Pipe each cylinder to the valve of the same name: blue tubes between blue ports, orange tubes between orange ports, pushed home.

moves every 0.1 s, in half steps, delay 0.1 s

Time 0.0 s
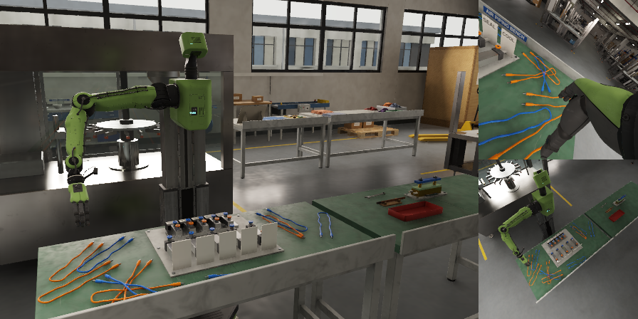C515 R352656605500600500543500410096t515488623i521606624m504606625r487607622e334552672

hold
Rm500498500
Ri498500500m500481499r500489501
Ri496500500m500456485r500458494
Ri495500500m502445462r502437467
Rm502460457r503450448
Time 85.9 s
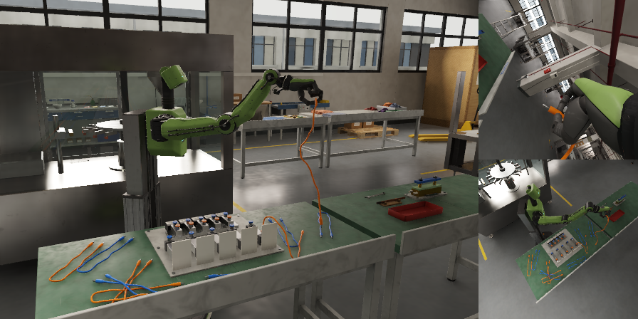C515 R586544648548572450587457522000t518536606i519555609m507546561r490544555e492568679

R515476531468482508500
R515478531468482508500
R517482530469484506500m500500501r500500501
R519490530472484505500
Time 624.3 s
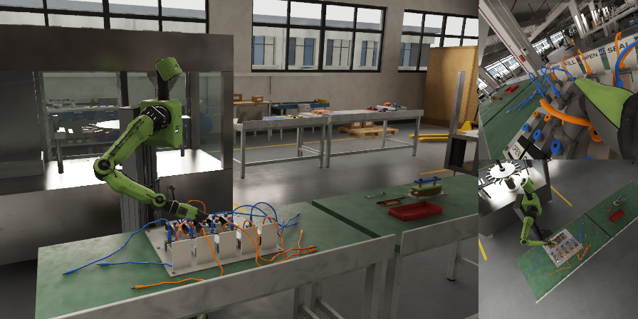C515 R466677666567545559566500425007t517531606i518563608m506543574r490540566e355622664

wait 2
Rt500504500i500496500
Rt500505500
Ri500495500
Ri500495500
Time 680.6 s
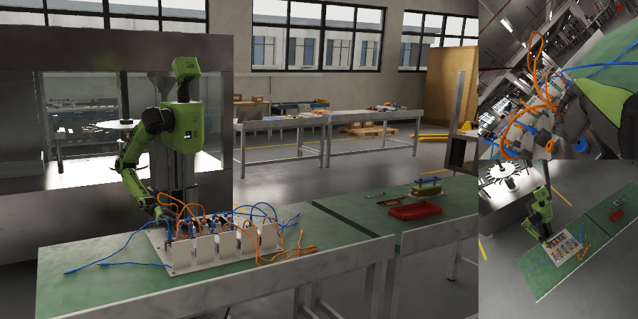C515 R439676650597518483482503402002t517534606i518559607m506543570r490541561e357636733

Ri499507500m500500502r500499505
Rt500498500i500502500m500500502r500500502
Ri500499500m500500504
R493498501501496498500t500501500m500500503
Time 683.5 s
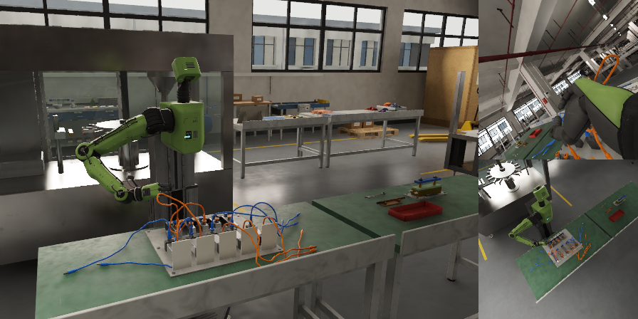C515 R432639663583511554553458426008t518530606i518564607m506543574r490540566e328608684

R514454528471480491500
R514454528471480491500
R515454526474480490500
R514454522474480490500
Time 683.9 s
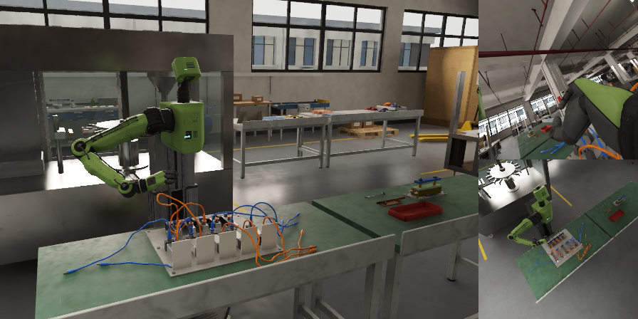C515 R435630669575519563560441446009t518530606i518564608m506543574r490540566e328602674

R515456520472482490500
R516456514472482490500
R515456507472482490500
R517458497469484491500
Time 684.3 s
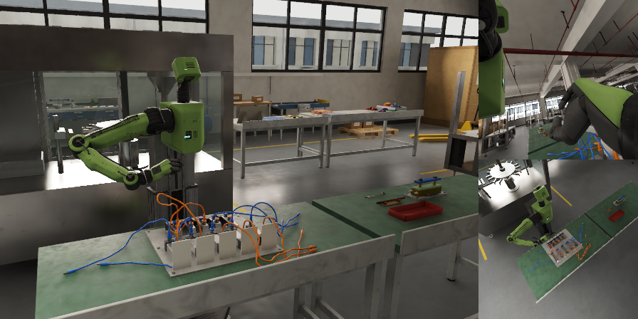C515 R437621673568527568562429466009t518530606i518564608m506543574r490540566e329597666

R521460487468488492500
R523462473469492497500
R526464457468498499500
R529468436471508500500
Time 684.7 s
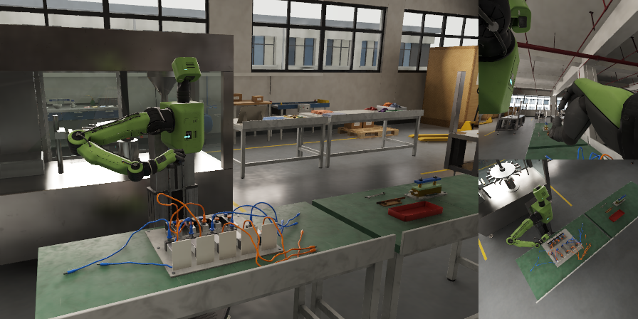C515 R442612669563543565560421494009t518530606i518564608m506543574r490540566e334588653

R529472421475516502500
R527478411483524503500
R524482408489528504500
R520486406496532505500
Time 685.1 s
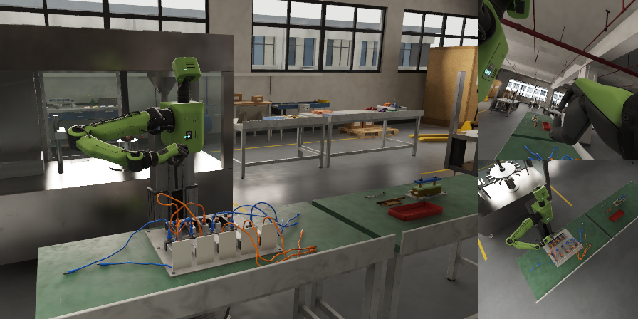C515 R448607650569554549562422499009t518530606i518564608m506543574r490540566e336584649

R517490409500534504500
R512494418502532501500
R507496431502528501500
R505498450504522502500
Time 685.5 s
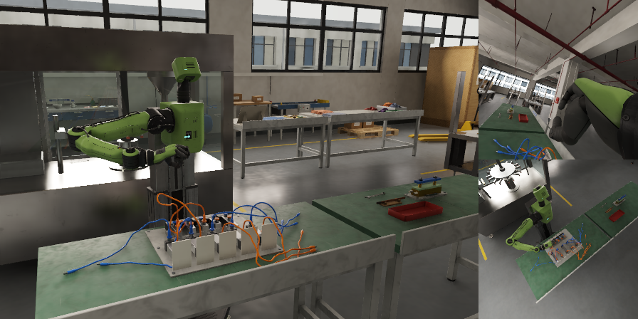C515 R451605632576556533563423486009t518530606i518564608m506543574r490540566e336586649

R504496467503514499500
R501498483501508498500
R501500494
hold
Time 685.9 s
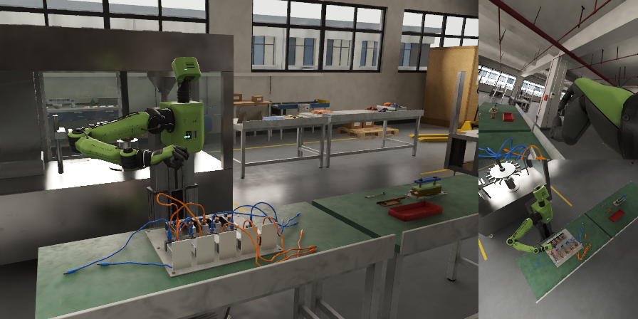C515 R451604624579556525561424478009t518530606i518564608m506543574r490540566e336588649

hold
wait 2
B500500502
B500500510
B500500521
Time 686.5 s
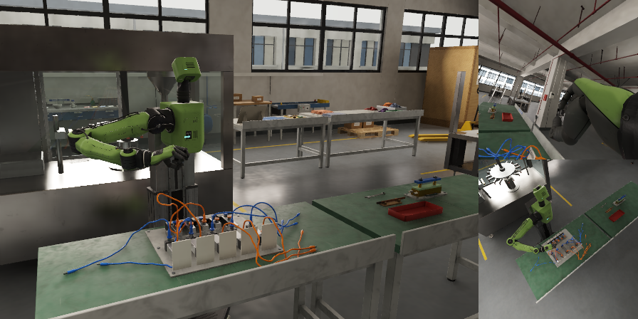C515 R452604624579555526561423478009t518530606i518564608m506543574r490540566e337588648

B500500532
B500500541
R504500502 B500500550
B500500558
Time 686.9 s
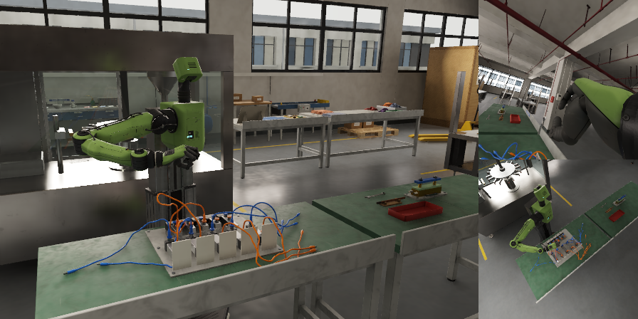C515 R466604628576556535563424486009t518530606i518564608m506543574r490540566e349588638

B500500565
B500500570
B500500574
B500500577
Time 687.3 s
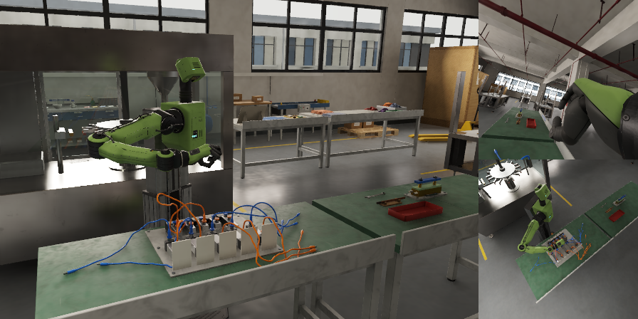C515 R489604638567556550564424499009t518530606i518564608m506543574r490540566e372588623

B500500579
B500500579
B500500577
B500500573
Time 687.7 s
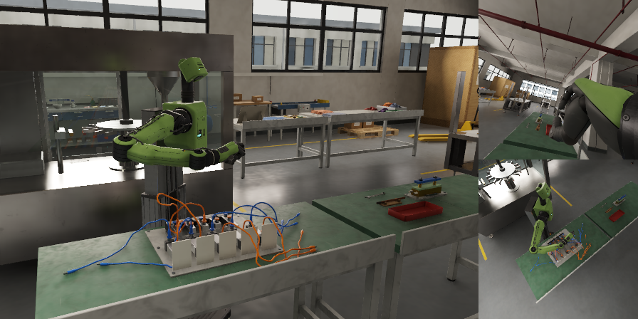C515 R511604655553556564563424515009t518530606i518564608m506543574r490540566e401588613

B500500568
B500500563
B500500556
B500500548
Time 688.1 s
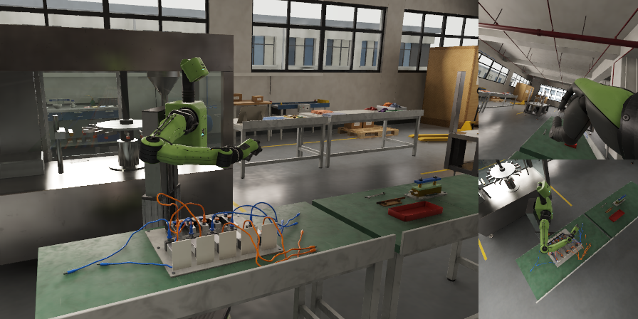C515 R526604673539556573559424527009t518530606i518564608m506543574r490540566e426588610

B500500538
B500500528
B500500518
hold
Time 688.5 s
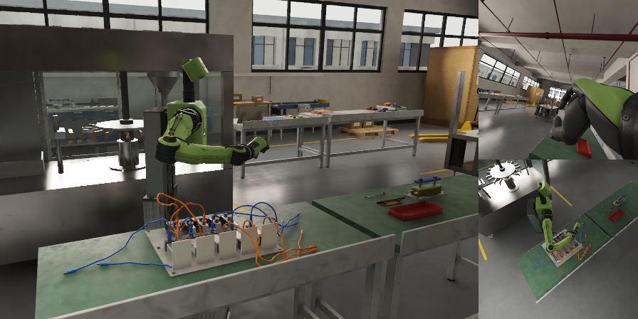C515 R531604682532556577556424532009t518530606i518564608m506543574r490540566e437588610

R499500497
hold
R500500500
hold
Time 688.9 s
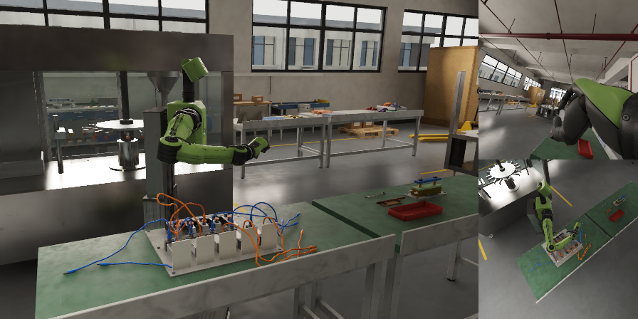C515 R531604682532556577556424532009t518530606i518564608m506543574r490540566e438588610

hold
R513502490496508498500
R527506479490516498500
R538508469485522495500
R546508461481528494500
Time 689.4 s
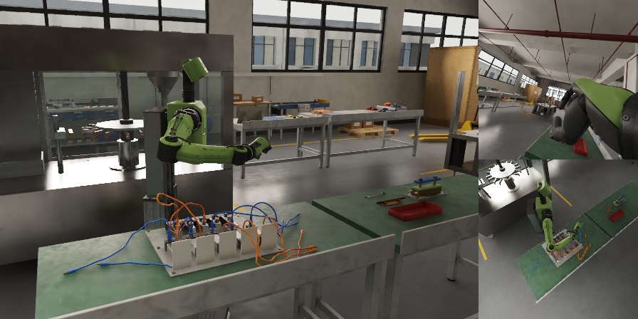C515 R535605678538559571558424531009t518530606i518564608m506543574r490540566e438586610

R548508456479530493500
R547506453479532493500
R544506450481532494500
R539506447480532496500
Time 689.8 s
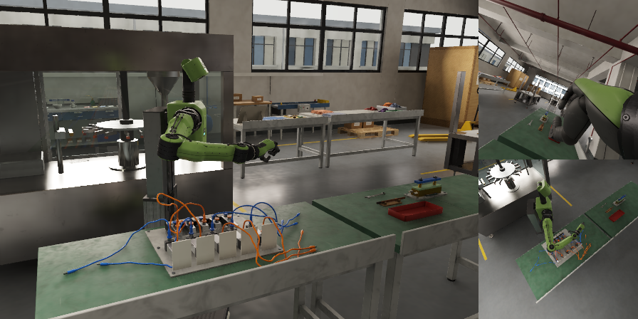C515 R546607667556566551561426529009t518530606i518564608m506543574r490540566e439585610

R535506446480532496500
R533506445480532496500
R528506442482532496500
R524504441484534497500
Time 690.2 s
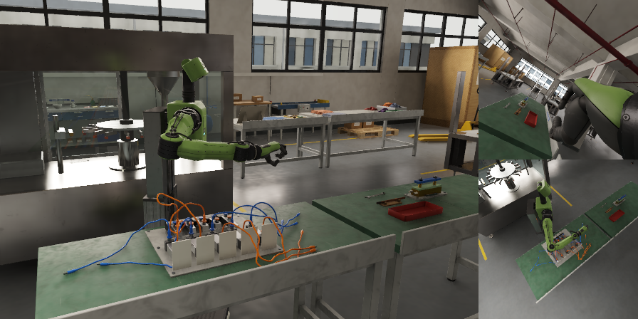C515 R553609656566569529565428525009t518530606i518564608m506543574r490540566e439584610

R521504437484536497500
R518504436486536498500
R514502434490536498500
R511500435493536497500
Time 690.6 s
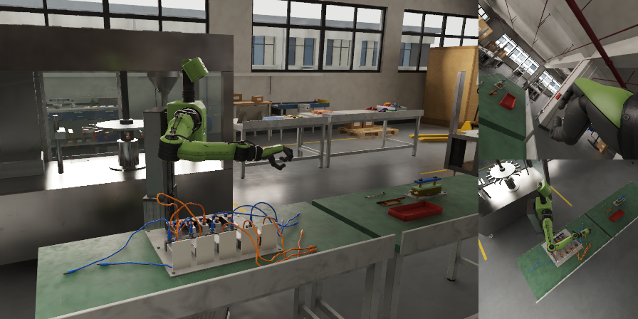C515 R559610639571570499569429514009t518530606i518564608m506543574r490540566e439588610

R509500436495536496500
R508500438500536496500
R506502442504536495500
R506502443509536495500
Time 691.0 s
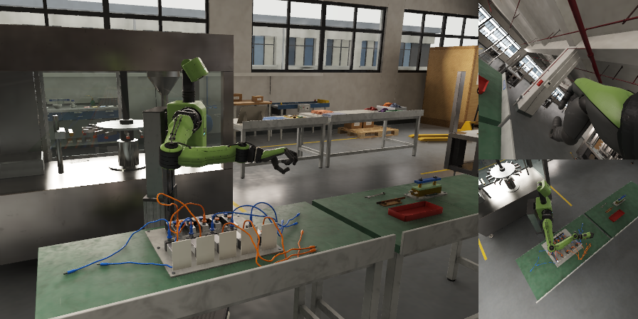C515 R561610624570568479569428496009t518530606i518564608m506543574r490540566e439599613

R508506447512536497500
R510510452514534498500
R512516459518532499500
R514520463520530500500
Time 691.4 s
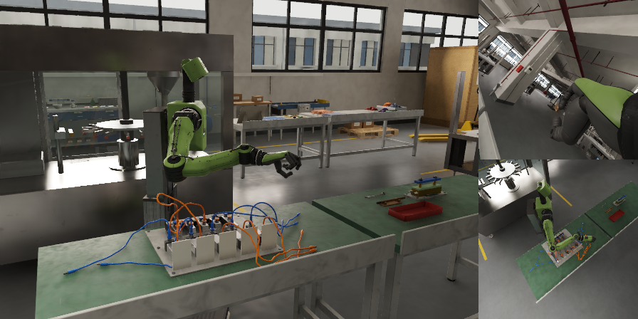C515 R562612612565569468563428471009t518530606i518564608m506543574r490540566e445613619

R518526469523530502500
R521532472524528504500
R523538477525526507500
R526544481526524510500
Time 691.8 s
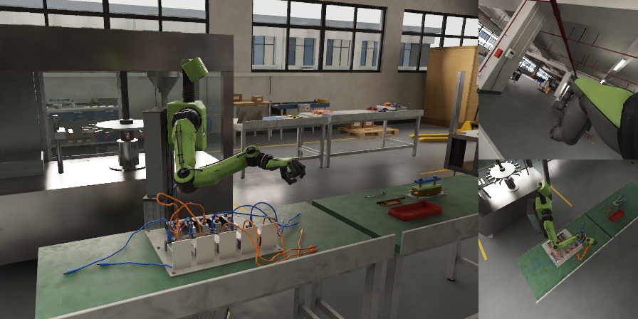C515 R565619605556576468555437446009t518530606i518564608m506543574r490540566e457626628

R527550488527520512500
R528556495527518514500
R531564503528516515500
R534570513529514518500
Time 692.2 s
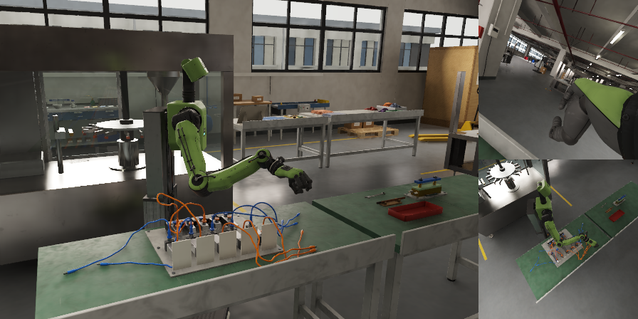C515 R572632604544587478551456426009t518530606i518564608m506543574r490540566e471631639

R534576526529510519500
R535582535526506520500
R531588538524502520500
R526590540519498515500
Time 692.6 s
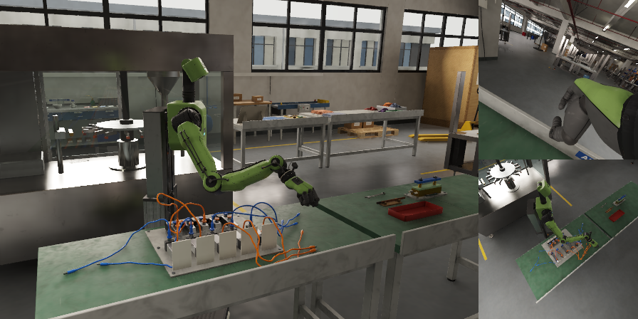C515 R579650610529595496550481416009t518530606i518564608m506543574r490540566e484632649

R518594539517496512500
R510596537513496510500
R505596533508494506500
R501598531505492502500
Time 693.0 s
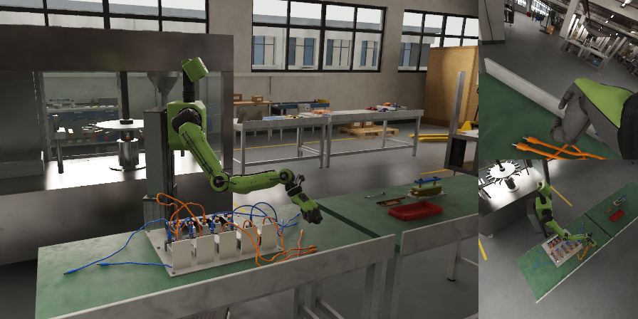C515 R582671619520598508554495416009t518530606i518564608m506543574r490540566e487635656

R496590529504494500500
R493576525503494497500
R496556520503496497500
R495540515
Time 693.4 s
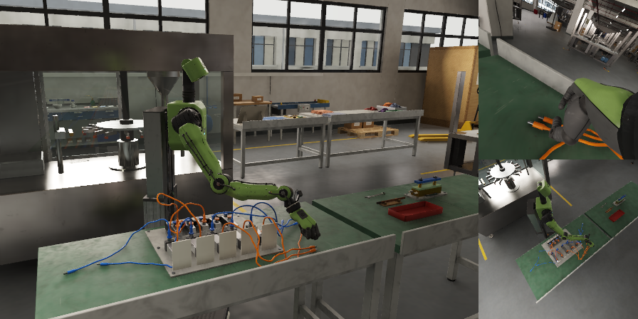C515 R581690625520597512558498419009t518530606i518564608m506543574r490540566e486638661

R499520508501498498500
hold
R500498500
hold
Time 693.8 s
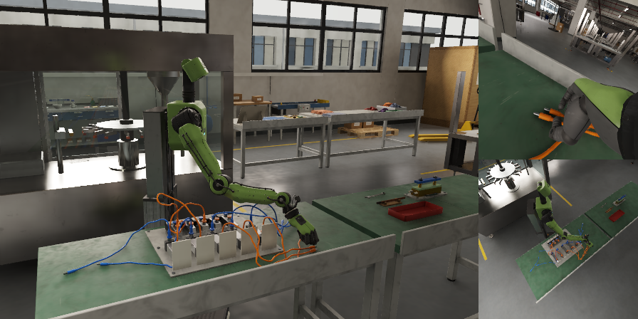C515 R581693627521597513559498419009t518530606i518564608m506543574r490540566e485639661

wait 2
R508510508498492510500
R514520513497486516500
R513524515500490511500
R509526510501494503500
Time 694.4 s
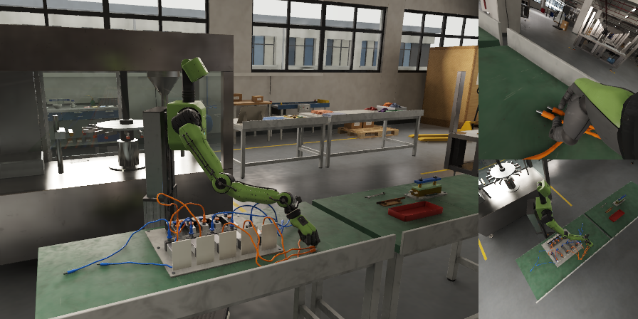C515 R583696629513598513564501423009t518530606i518564608m506543574r490540566e491636663

R504522506
R500516500
R500512500
R500512500
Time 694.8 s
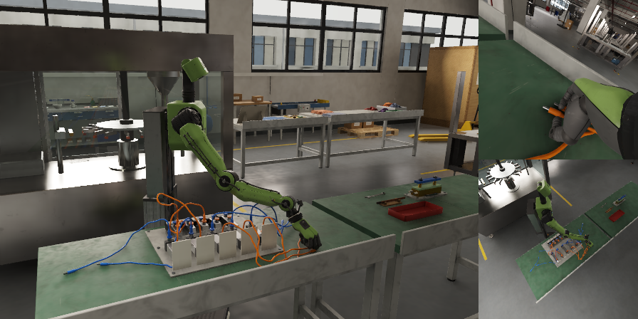C515 R584700630513598514565502424008t518530606i518563607m506543574r490540566e493635664

hold
R497512501i500502502
Ri499503502
Ri499503503
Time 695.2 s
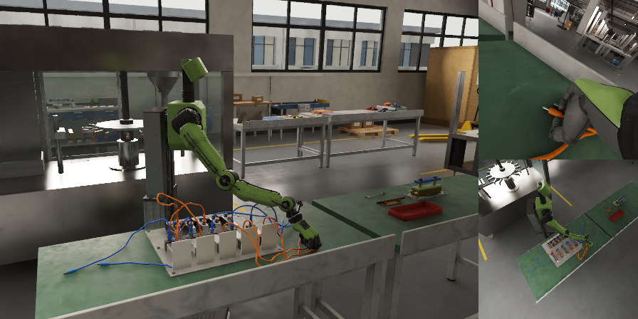C515 R584700629514598513565501424008t518530606i518562606m506543574r490540566e493634664

Ri499504503
hold
Ri499504503
R499512502
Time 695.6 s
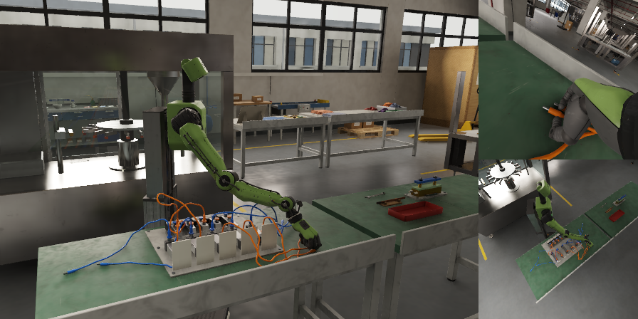C515 R584700630514598513565501424008t518530606i518563607m506543574r490540566e493635664

R503512503502500501500i499504504
R506514507i499505504
R497514501
R484514493500502504500
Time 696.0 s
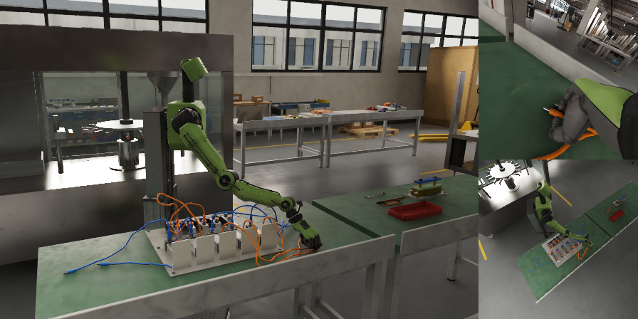C515 R585700630515598514566500425008t518530606i518563608m506543574r490540566e493634664

R487514494
R503514503503500503500
hold
R500514504
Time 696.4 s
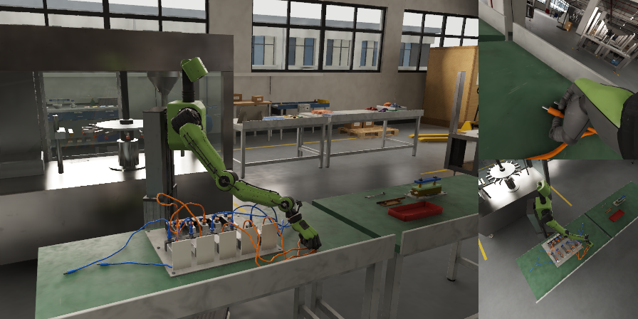C515 R584700630514598513565501424009t518530606i518564608m506543574r490540566e493634664

R496514500i499504502
hold
Ri499503502
hold
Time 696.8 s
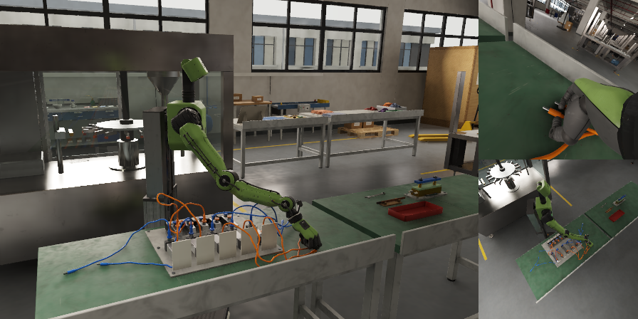C515 R584700629514598513565501424009t518530606i517565608m506543574r490540566e493635664

hold
hold
R497502503
R497488503501502503500i499503501
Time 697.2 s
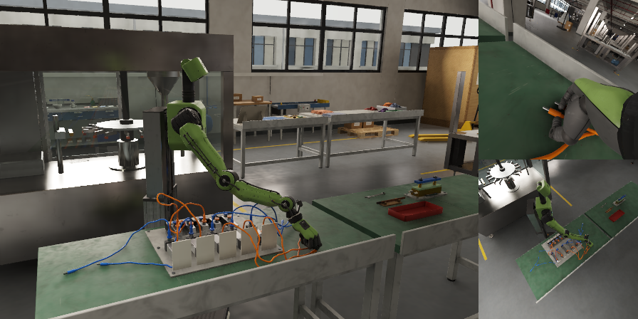C515 R584700630514598513565501424009t518530606i517565609m506543574r490540566e492635664

R500470500499502502500i499501500
R502456501i500499499
R499462502i501497498
R499472502
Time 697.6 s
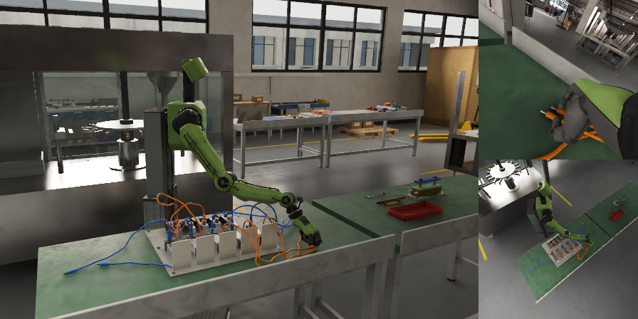C515 R584694629513598513565501424010t518530606i517567609m506543574r490540566e491636663

R499486502500500500500
R502496501500500500500
R500500500
hold
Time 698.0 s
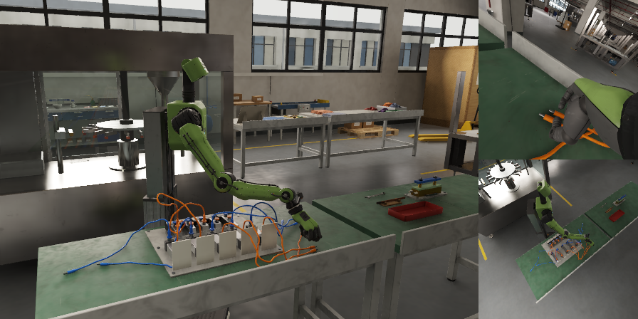C515 R584691629513598512564501423009t518529606i518564608m506543574r490540566e490636663

hold
R497502497501502498500
R494504493501506494500
R490508489501508492500
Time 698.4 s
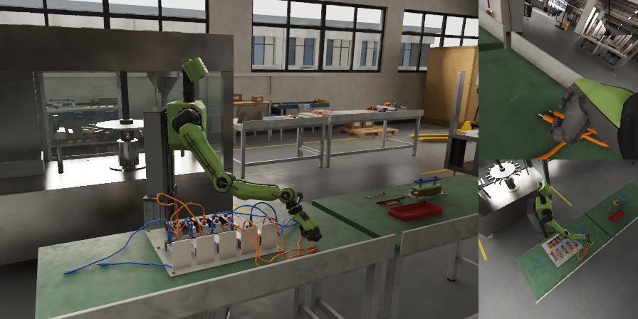C515 R583691629514598512563500423009t518529606i518564608m506543574r490540566e489637663

R487512490501508492500
R491510491502506495500
R494508495502506496500
hold
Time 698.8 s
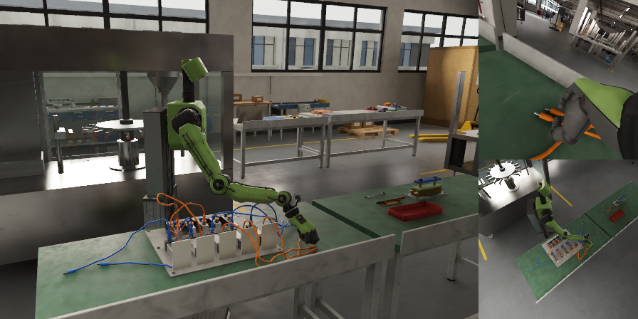C515 R581693627520597513559498419009t518529606i518564608m506543574r490540566e485639661

hold
hold
R530510522500490504500
R558522541502482510500
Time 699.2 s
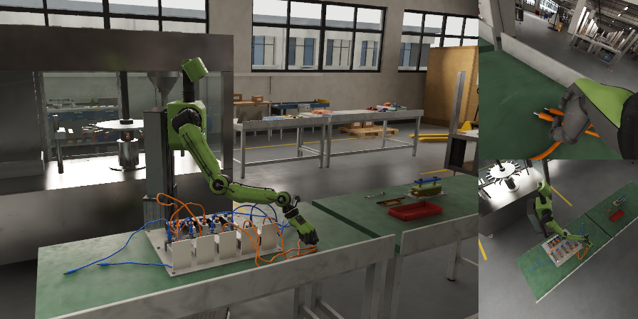C515 R581694627520597513559499419009t518529606i518564608m506543574r490540566e485639661

R561526545504484506500
R543526532504492500500
R519520517503496497500
R503514503
